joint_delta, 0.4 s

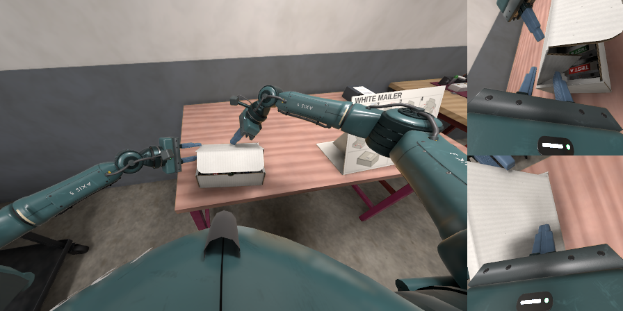R joints 81 26 -88 73 -74 62 -48, 556 -28 123, 2 53 -84, 100 -3 1, 0. L joints 38 53 -56 107 -91 22 -94, 508 104 123, 51 -78 -37, -57 2 -82, 34. Torso joints 395. Base. Head -3 47. Camera 109 -4 522, 68 -4 -73, -5 -100 0

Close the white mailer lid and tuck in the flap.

R498500499499501501499503 L510620509639385566769490 T499 B500500500 E500500
